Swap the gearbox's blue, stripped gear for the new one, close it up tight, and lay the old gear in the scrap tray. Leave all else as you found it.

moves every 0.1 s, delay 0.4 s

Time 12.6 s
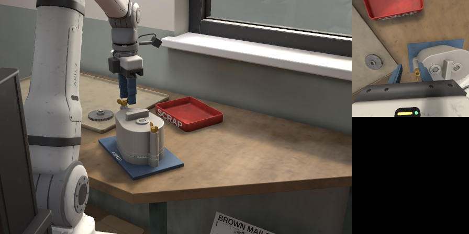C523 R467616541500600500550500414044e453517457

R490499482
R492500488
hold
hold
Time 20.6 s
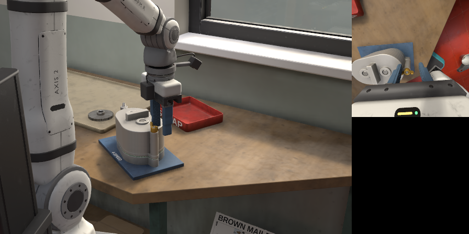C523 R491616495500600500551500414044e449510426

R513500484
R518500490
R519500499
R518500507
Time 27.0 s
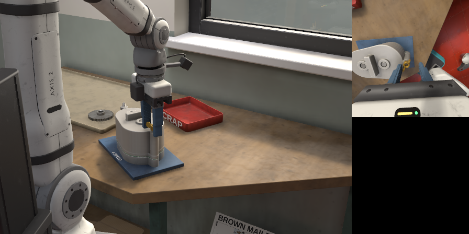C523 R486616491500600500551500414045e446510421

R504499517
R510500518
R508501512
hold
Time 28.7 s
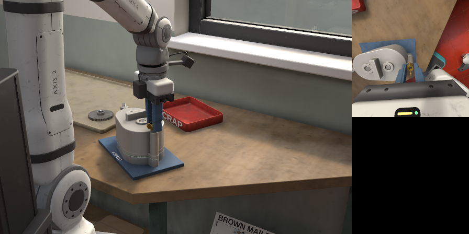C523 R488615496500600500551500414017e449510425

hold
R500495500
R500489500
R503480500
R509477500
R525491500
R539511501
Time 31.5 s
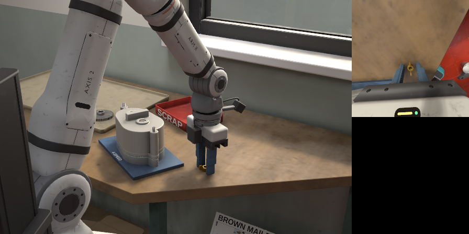C523 R519643495500600500551500414032e473518448

R489464505
R480457508
R474455510
R471456512
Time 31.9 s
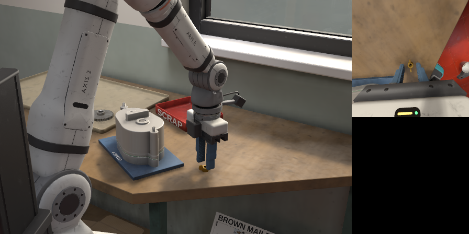C523 R518638495500600500551500414032e471516446

R466461515
R461467517
R457477519
R456486520
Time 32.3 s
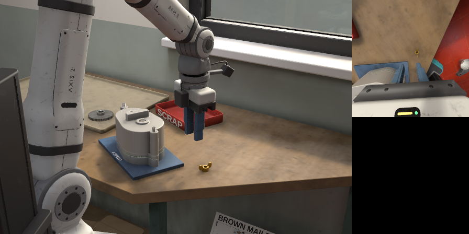C523 R510620499500600500551500414032e461512438

R459493518
R464496515
R471501513
R477505511
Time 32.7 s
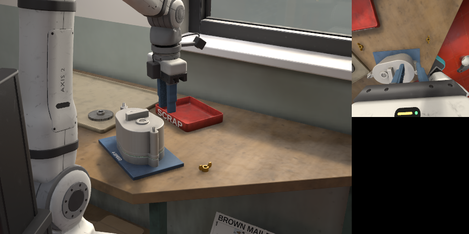C523 R493607508501600500551500414032e453510432

R486508507
R493509502
R498506500
hold
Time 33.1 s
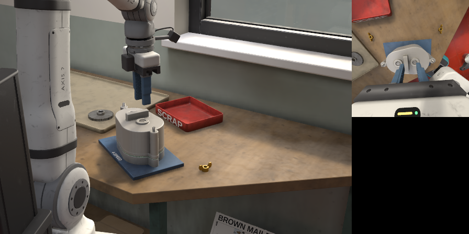C523 R478606515501600500551499414032e451510433

hold
R500507500500500500494
R500514501
R500515501
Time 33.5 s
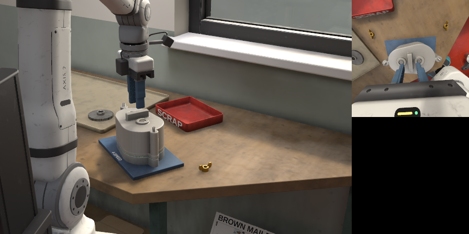C523 R476609516500600500551500414032e451511435

R500512500
R500509499
R500506500
R500503500
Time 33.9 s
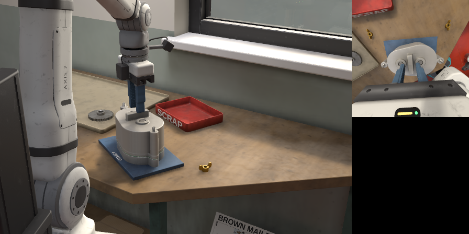C523 R476613516500600500551500414026e451511436

hold
hold
R500500500500500500474
hold
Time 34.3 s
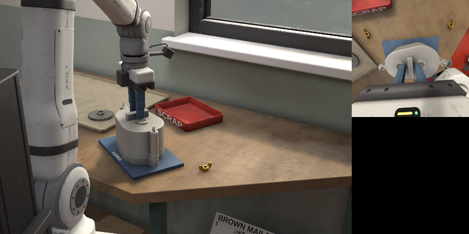C523 R476616516500600500551500414026e452511438

hold
hold
hold
hold
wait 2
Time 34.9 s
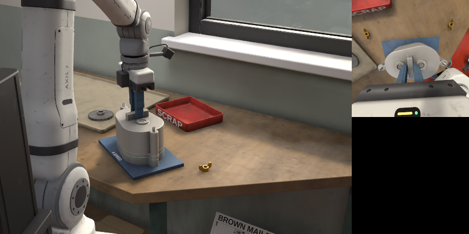C523 R476616516500600500551500414014e452511439

R500489500
R500477500
R500464500
R500455500
R500451500
R501452499
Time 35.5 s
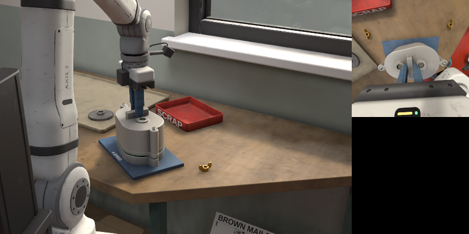C523 R476614516500600499551499414014e451511438

R505459500
R513469502
R530485504
R546498506
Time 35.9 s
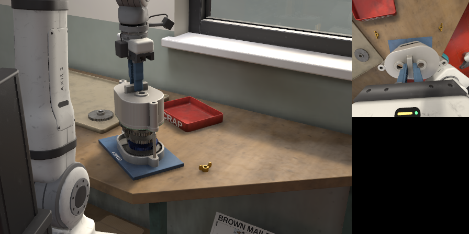C523 R476595516500600499551499414014e449510431

R553506507
R553509507
R553510506
R554511506
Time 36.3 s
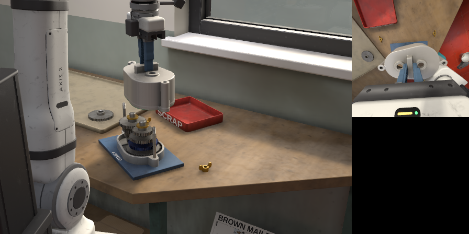C523 R485585517500600500551500414014e450510431

R553513506
R552515506
R551516507
R551518507
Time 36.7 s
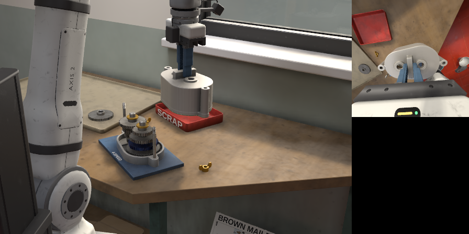C523 R509590519500600500551500414014e458512440

R550519506
R550520506
R550519506
R550519507
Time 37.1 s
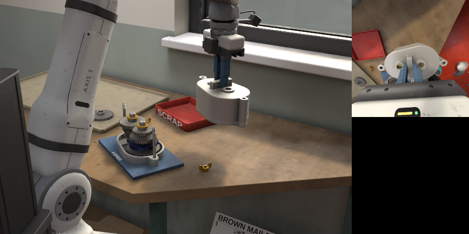C523 R531598521500600500551500414014e471517450

R548519506
R545518506
R538518505
R530519504
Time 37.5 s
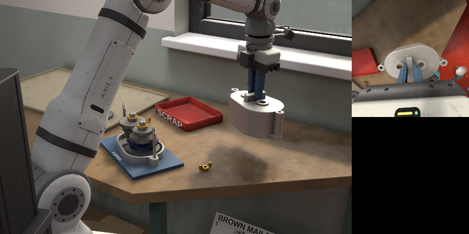C523 R554607522500600500551500414014e486526459

R519519503
R511519501
R504514500
R500509500
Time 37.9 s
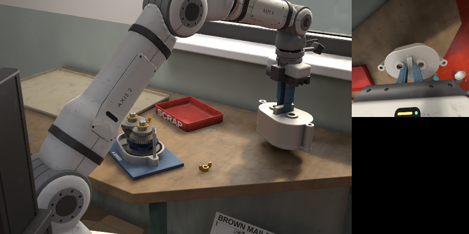C523 R572616524500600500551500414014e500538465

hold
R499499500
hold
hold
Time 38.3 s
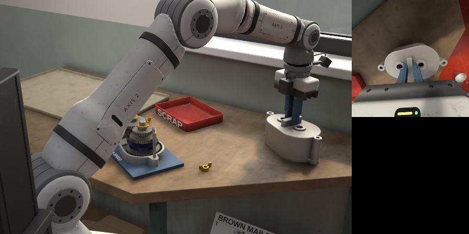C523 R576624524500600500551500414014e505544467

R500499500
R500501500
R500504500
R500498500
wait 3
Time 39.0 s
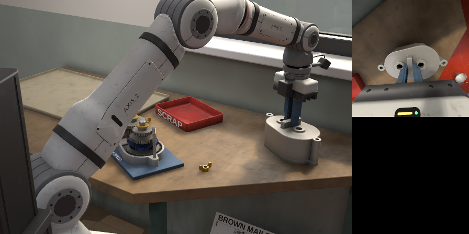C523 R576625524500600500551500414014e505544467

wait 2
R500497500500500500540
R500499500500500500540
R499498500500500500540
R499498499500500500540
R500497500500500500540
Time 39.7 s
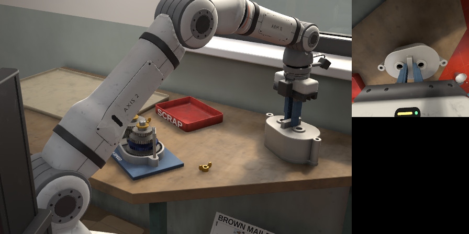C523 R576625524500600500551500414014e505544467

R500494500500500500540
R496486499500500500537
R490479499500498500500
R474480498500493500500
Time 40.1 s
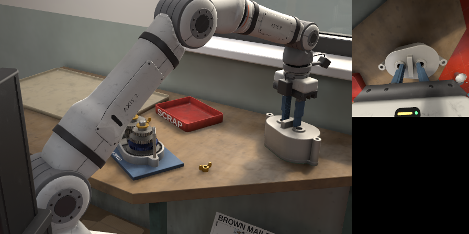C523 R576624524500600500551500414037e505544467

R459487497500488500500
R450491497500483500500
R447494497500480500500
R446496496499477500500
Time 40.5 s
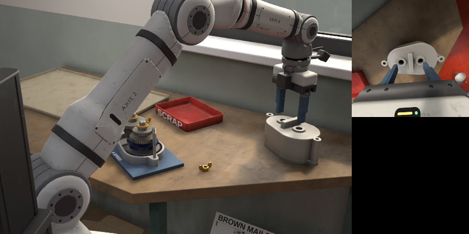C523 R574619524500600500552500415073e503541466

R446496496499475500500
R446496496500474501500
R446496497500473501500
R447496497500472501500
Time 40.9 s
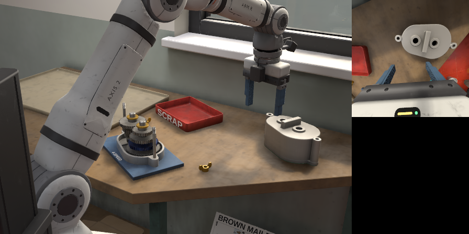C523 R554615524501600500571500429083e489529462

R447496497499472500500
R446496496499472500500
R446496496500473501500
R447496496500474501500
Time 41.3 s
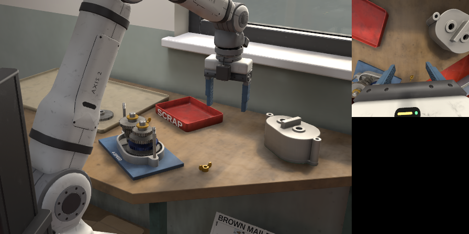C523 R530613523501600500593500462083e475520456

R447496497500475501500
R448496497500478501500
R451497497500481500500
R456499498500484500500
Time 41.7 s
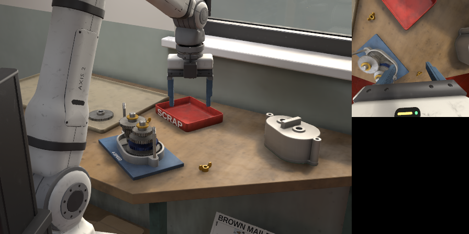C523 R506611523501600500600499504083e463515449

R463502498500488501500
R476509499499492501500
R487516499500495501500
R495517500500497501500
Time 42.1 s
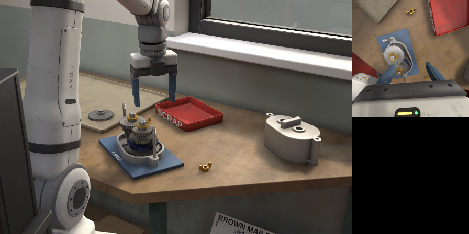C523 R484610522501600500593499537083e454512442

R499512500
hold
R500501500
hold
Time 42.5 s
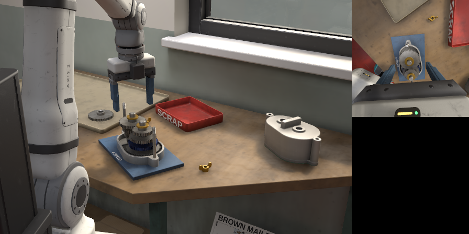C523 R472614522500600500587500550083e452512442

R500500500
R500501500500500500497
R500506500
R500512500
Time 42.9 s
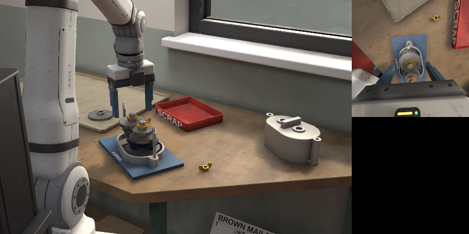C523 R472617522500600500586500551083e452512443

R500513500
R500511500
R500509500
R500507500
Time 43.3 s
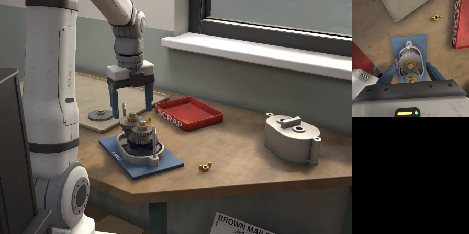C523 R472618522500600500586500551083e452513444

hold
hold
hold
R500500500500500500460
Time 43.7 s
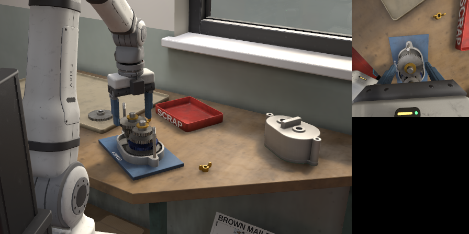C523 R472623522500600500586500551080e453513447

R500500500500500500460
R500500500500500500460
R500500500500500500460
R500500500500500500490
R500500500500500500490
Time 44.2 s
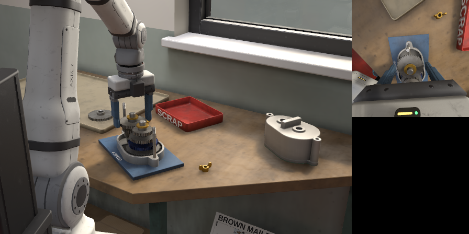C523 R472624522500600500586500551078e453513447

R500500500500500500490
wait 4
R500482500
R501465500
R505462501
R513470504
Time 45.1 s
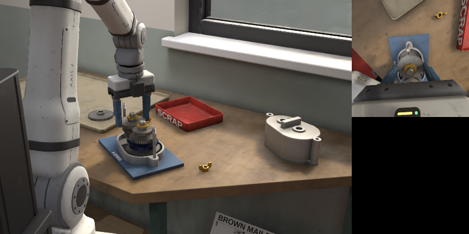C523 R472624522500600500586500551068e453513447

R528482509
R542494513
R550505515
R549512515
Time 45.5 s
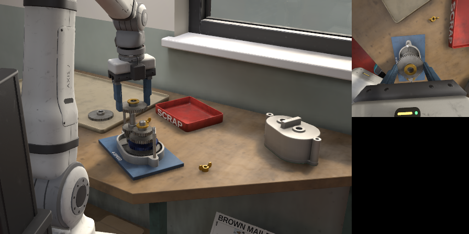C523 R473612523500600500586500551068e452512442

R543522513
R536532512
R528539509
R520541506
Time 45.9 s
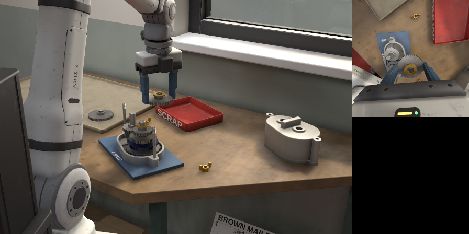C523 R492610528499600500586501551068e457514448

R512539504
R507535502
R504528501
R501522500
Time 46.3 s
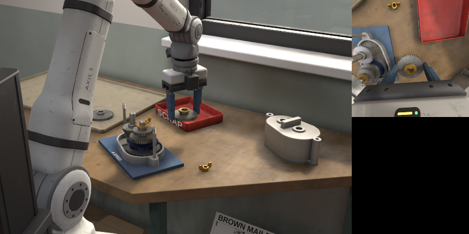C523 R507625531499600500586501551068e467520459

R500516500
R499510500
R499504500
hold
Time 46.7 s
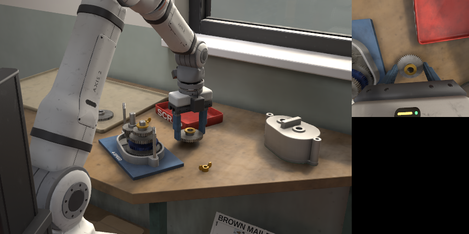C523 R510640532500600500586500551068e472525466

R500500500
hold
R500501500500500500512
R500500500
hold
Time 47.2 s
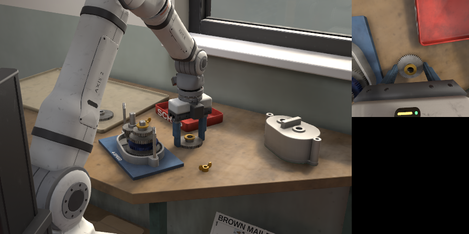C523 R510643532500600500586500551068e474526469

R500499500
R500498500
R500496500
R500493500
R500485499
R499475499
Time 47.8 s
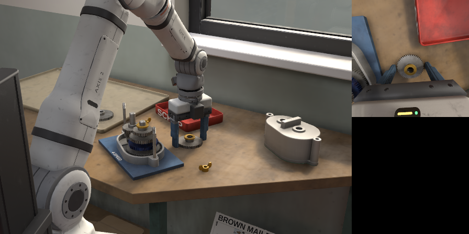C523 R510643532500600500586500551080e474526469

R496464496
R492456493
R487453489
R482455485
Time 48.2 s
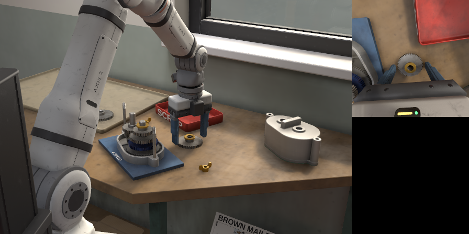C523 R510640532500600500586500551080e473525467

R474464478
R467475472
R464486470
R465494470
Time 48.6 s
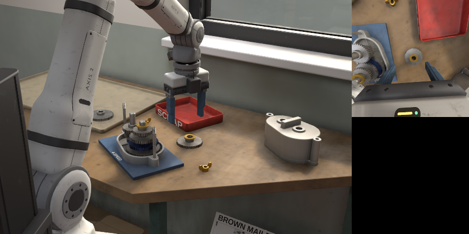C523 R506622530500600500586500551080e466519457

R468499474
R473503478
R482511485
R491517492
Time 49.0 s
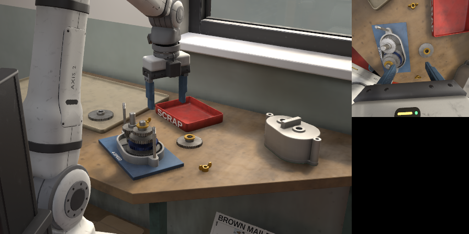C523 R492610519500600500586500551080e456512442

R496516498
R499511500
R500506500
hold
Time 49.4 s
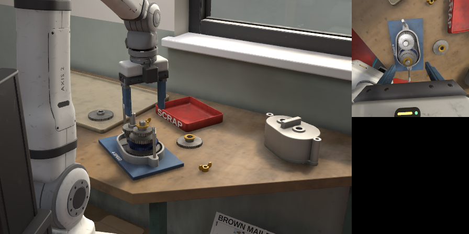C523 R480612510500600500586500551080e451510432

hold
hold
R500510500500500500496
R500520500
